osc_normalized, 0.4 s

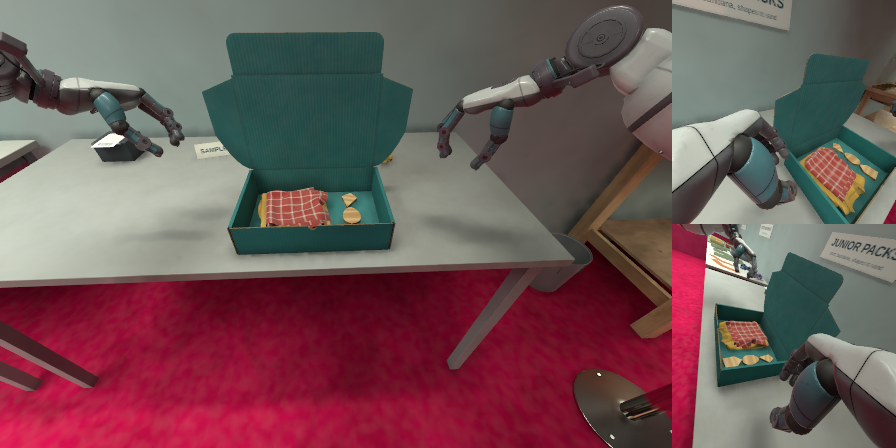R 750 -328 218, -3 14 -99, 69 72 8, 48, tips 21 24 153, 30 92 155, 6 92 154. L 821 314 243, -18 -59 -79, -94 34 -4, 39, tips 21 -28 153, 30 -88 155, 5 -88 155. Base. Head -5 42. Camera 247 -7 491, 74 -7 -67, -9 -100 0

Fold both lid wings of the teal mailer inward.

[0.165, -0.052, 0.085, 0.305, 0.065, -0.308, 0.25, 0.001, -0.001, -0.003, 0.000, -0.006, 0.000, 0.000, -0.007, 0.000, 0.082, 0.029, 0.041, -0.140, 0.002, 0.191, 0.33, 0.000, 0.000, 0.000, 0.000, 0.000, 0.000, 0.000, 0.000, 0.000, 0.000, 0.000, 0.000, 0.000, 0.000]
